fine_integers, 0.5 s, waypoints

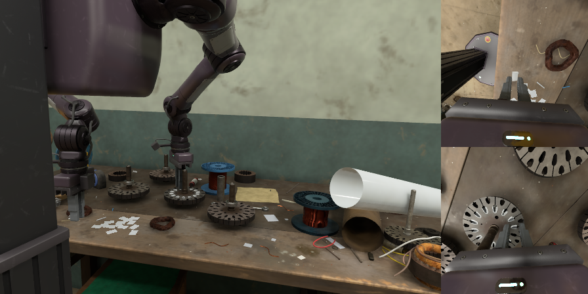R 500 41 814, 0 0 -100, 66 75 0, 21. L 171 168 805, 0 0 -100, 97 26 0, 12. Base. Camera -345 -435 1123, 92 35 -17, 36 -93 3
49975,4073,81449,-11126,-29368,44,2086,17081,16768,80486,19091,24949,-78,1198,0,0,0

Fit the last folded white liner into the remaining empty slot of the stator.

46323,10091,87121,-16917,-25409,-6373,2086,24689,14834,83562,9579,29614,-2531,997,7,7,-1
